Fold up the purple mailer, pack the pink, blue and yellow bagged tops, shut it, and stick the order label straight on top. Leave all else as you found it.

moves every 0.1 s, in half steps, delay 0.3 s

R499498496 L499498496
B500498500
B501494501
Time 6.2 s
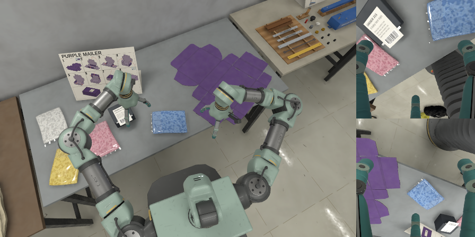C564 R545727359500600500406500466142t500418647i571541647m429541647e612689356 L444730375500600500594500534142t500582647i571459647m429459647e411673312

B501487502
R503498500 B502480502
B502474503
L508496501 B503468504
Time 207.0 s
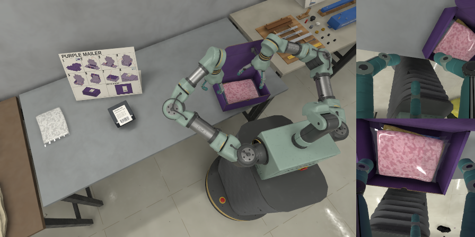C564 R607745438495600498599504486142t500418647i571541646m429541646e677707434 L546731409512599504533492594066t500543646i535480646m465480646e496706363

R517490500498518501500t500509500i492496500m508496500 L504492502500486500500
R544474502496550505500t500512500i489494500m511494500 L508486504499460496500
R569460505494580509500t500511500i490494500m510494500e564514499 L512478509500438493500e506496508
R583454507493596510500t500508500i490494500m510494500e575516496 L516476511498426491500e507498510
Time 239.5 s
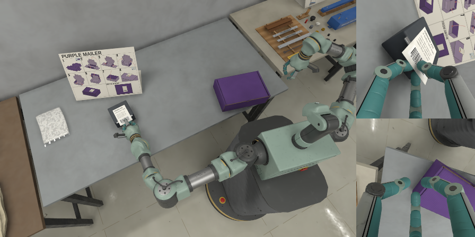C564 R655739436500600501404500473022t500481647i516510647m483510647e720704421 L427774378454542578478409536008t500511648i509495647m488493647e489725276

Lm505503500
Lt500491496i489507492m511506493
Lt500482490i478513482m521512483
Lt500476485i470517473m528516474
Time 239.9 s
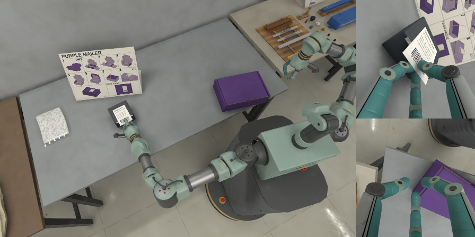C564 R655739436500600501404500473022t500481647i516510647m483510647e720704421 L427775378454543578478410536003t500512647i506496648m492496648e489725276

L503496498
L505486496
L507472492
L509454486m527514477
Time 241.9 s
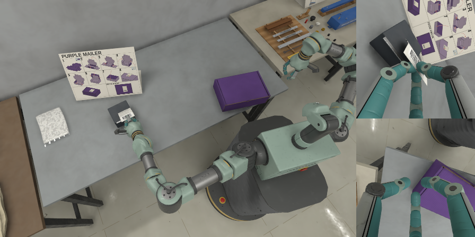C564 R655739435500600501404500473022t500481647i516510647m483510647e720704421 L438756380457543579479410538000t500509645i504499646m495499645e492714272

L618458586497516500500
L620460585497518500500
L620462585497518500500
L620464585497516500500
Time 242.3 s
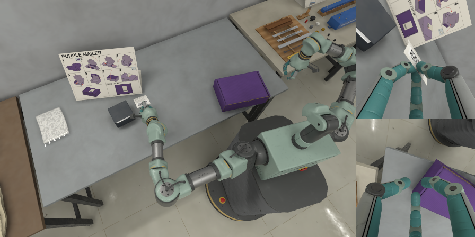C564 R655739436500600501404500473022t500481647i516510647m483510647e720704421 L459749396464545582483411542000t500509645i504499646m495499645e488716279

L620464585497516500500
L620464585497516500500
L618464583497516500500
L621464584497516500500e494528648
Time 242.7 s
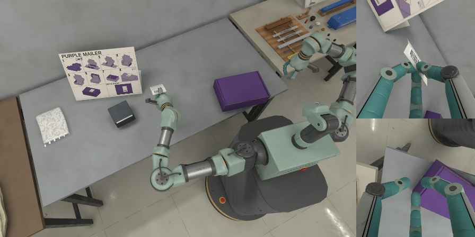C564 R655739436500600501404500473022t500481647i516510647m483510647e720704421 L481743412473547584487412545000t500509645i504499646m495499645e482723296

L621464584497516500500
L621464584496516501500
L621466584496516501500
L620464585497514500500
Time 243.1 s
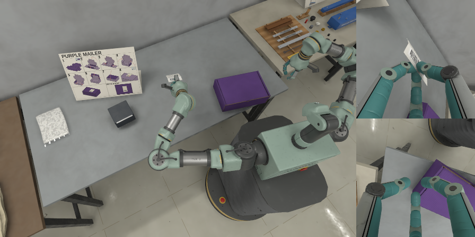C564 R655739436500600501404500473022t500481647i516510647m483510647e720704421 L502737428482549586491413548000t500509645i504499646m495499645e481729322

L620464585497514500500
L618464583497516500500
L620464582497516500500
L620464582497516500500
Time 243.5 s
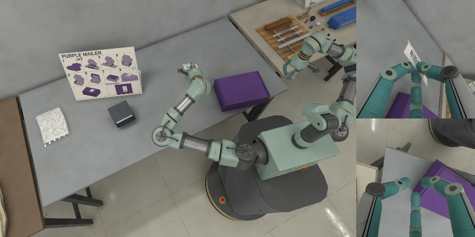C564 R655739436500600501404500473022t500481647i516510647m483510647e720704421 L524731444490551586496414551000t500509645i504499646m495499645e487727349

L620468582497516500500
L622472581497516500500
L625478579497516500500
L625484576497518500500
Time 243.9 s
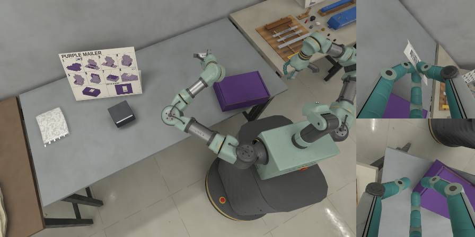C564 R656739436500600501404500473022t500481647i516510647m483510647e720704421 L546725459499553585501415553000t500509645i504499646m495499645e499722371

L629494570497518500500e592472575
L629502568496520498500e594474567
L633508562497520500500
L625514556496518498500
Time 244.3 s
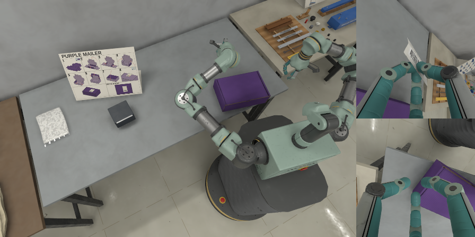C564 R656739436500600501404500473022t500481647i516510647m483510647e720704421 L569722474508555583506417555000t500509645i504499646m495499645e516718387

L585512536499512498500
L539504515
L504498499502502499500
L496496495
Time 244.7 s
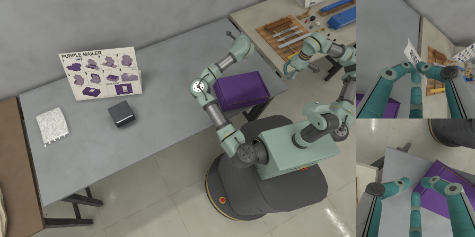C564 R656739436500600501404500473022t500481647i516510647m483510647e720704421 L593724485518558580513418556000t500509645i504499646m495499645e533716397

hold
hold
hold
L498498497
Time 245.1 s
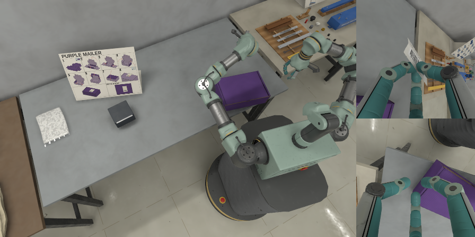C564 R656739436500600501404500473022t500481647i516510647m483510647e720704421 L595725486519557580513418556000t500509645i504499646m495499645e533716397

hold
hold
B498498502
B493493508
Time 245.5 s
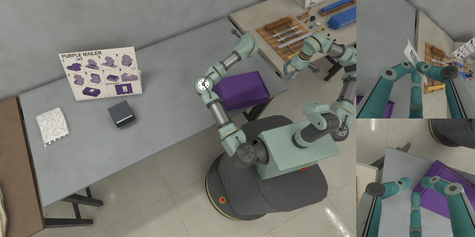C564 R656739436500600500404500473022t500481647i516510647m483510647e720704421 L595725487519557580513418556000t500509645i504499646m495499645e533716397

B485485517
B477476527
B469468535
B463462542
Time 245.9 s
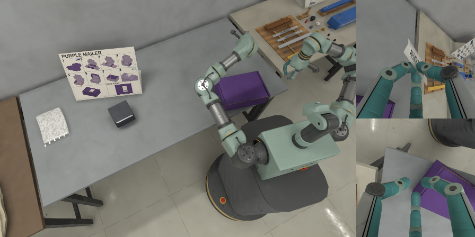C564 R655740435500600500404500472022t500481647i516510647m483510647e722704421 L594725485518557580512418556000t500509645i504499646m495499645e535716393

B459457548
B456453552
B454451555
B453450556
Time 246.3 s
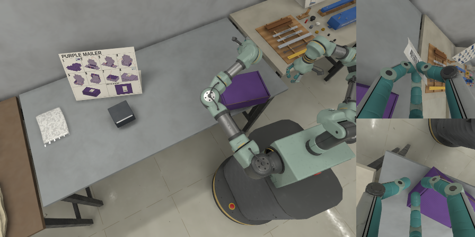C564 R661739428500600501408500462022t500481647i516510647m483510647e728704422 L594725471509557582506418557000t500509645i504499646m495499645e545716372

B454451555
B456453552
B460457547
B464462542
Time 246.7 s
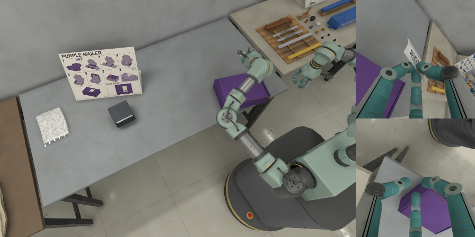C564 R668739420500600500415500448022t500481647i516510647m483510647e735704424 L596725452496557582497418557000t500509645i504499646m495499645e564716346

B470469535
B477477527
B485485517
B493493508
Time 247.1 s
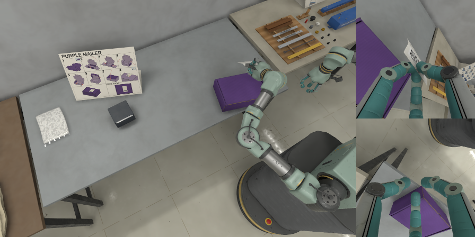C564 R676739414499600500423500437022t500481647i516510647m483510647e741704427 L600725436485557581490418556000t500509645i504499646m495499645e581717328

hold
hold
hold
hold
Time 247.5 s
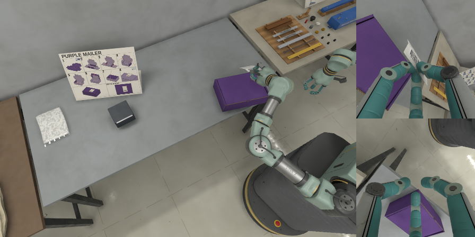C564 R679739412499600500425500433022t500481647i516510647m483510647e742704428 L602725431482557580487418556000t500509645i504499646m495499645e586717323

hold
hold
hold
hold
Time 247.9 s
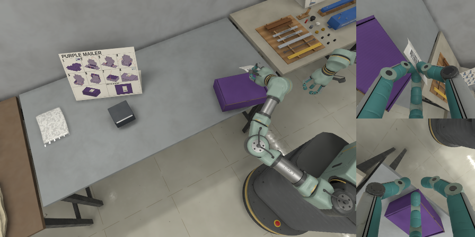C564 R678739412499600500425500433022t500481647i516510647m483510647e743704428 L601725431482557580487418556000t500509645i504499646m495499645e585716323

R472504509512470506500 L498542494
R447508523525442513500 L498586491
R426512531535420519500 L498622491500498500500
R421514535536416521500 L494624492
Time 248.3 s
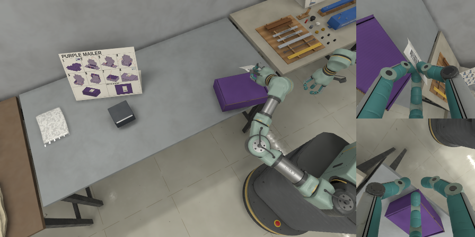C564 R678739412499600500426500433022t500481647i516510647m483510647e742704428 L601725431482557580487418556000t500509645i504499646m495499645e585717323

R423514534536416521500 L497608492
R425516534536416521500 L501588494
R425514534536416521500 L503566490
R425514537536416521500 L505554486
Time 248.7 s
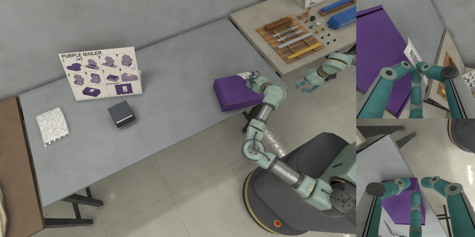C564 R665742419484597516465510407022t500481647i516510647m483510647e739705428 L601746430481557580486418555000t500509645i504499646m495499645e583732321

R423514538534418522500 L504548482
R423514538534418522500 L504544482
R425516537536418521500 L504540482
R425516540536416521500 L504532485e496516488
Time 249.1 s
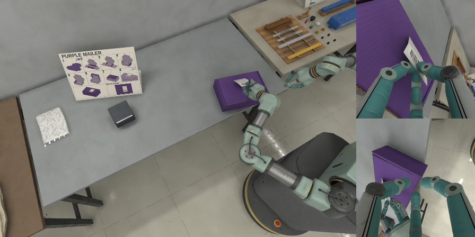C564 R650745426462590522513529405022t500481647i516510647m483510647e739712429 L601759428481557580487418555000t500509645i504499646m495499645e583740319

R423516538536416521500 L503520490e497506492
R423514538534416522500
R423514538534418522500
R425514540534420522500
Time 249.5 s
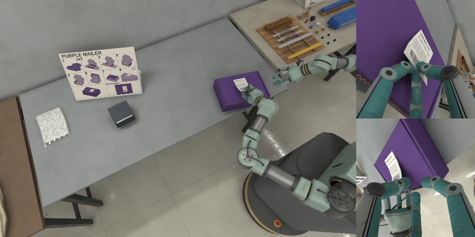C564 R636748433441579514552551432022t500481647i516510647m483510647e738720430 L602766426481557580487418555000t500509645i504499646m495499645e582744316

R428514537533424520500
R433512534532428519500
R433514528529436515500
R433522521525444513500
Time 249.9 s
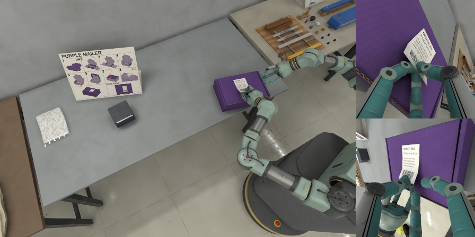C564 R622751440429570496569569476022t500481647i516510647m483510647e730727430 L602767426481557580487418555000t500509645i504499646m495499645e582743316

R432532509518458511500
R435544497
R447542490505492504500
R470526490
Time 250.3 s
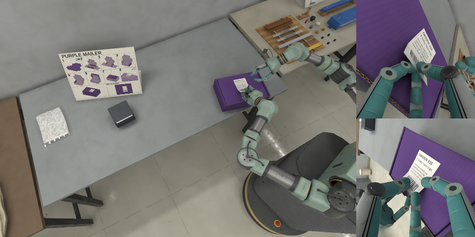C564 R609755445427565478564576514022t500481647i516510647m483510647e713729427 L602767426481557580487418556000t500509645i504499646m495499645e582743316

hold
hold
hold
R502498496
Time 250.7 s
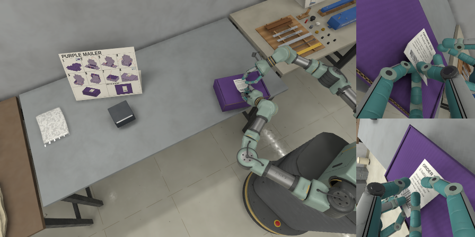C564 R601762444427564475561577520022t500481647i516510647m483510647e705732424 L602767426481557580487418556000t500509645i504499646m495499645e582743316

hold
R490508497
R480518500
R477526500
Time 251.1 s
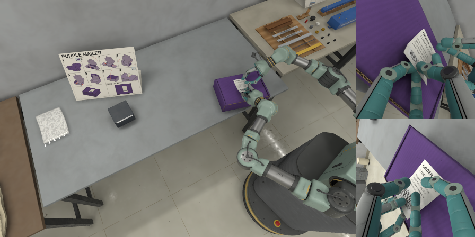C564 R601762444427564475561577520022t500481647i516510647m483510647e705732424 L602767426481557580487418555000t500509645i504499646m495499645e582743316

R483528500
R492524499
R498522497
R502516496m500501500
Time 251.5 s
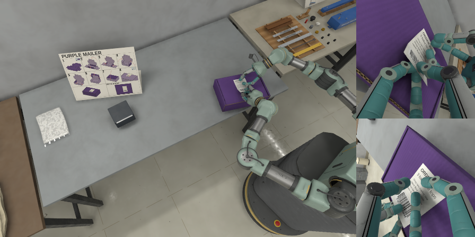C564 R597766445427564475561577520022t500481647i516510647m483510647e700733422 L602767426481557580486418556000t500509645i504499646m495499645e582743316

hold
Ri501504501m500505501
Ri501506501m500506502
Ri501507501
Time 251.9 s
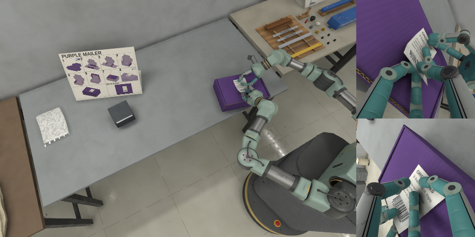C564 R597768445427564476561577520019t500481647i515505646m484505645e700734421 L602767426481557580487418556000t500509645i504499646m495499645e582743316

Ri502508502m499508502 Lt500491494
Rm499509502 Lt500508498
Ri502509503m499510503 Lt500508498
Ri502509503 Lt500508498i472512476
Ri502509503m498511503 L500494497500500500500t500509498
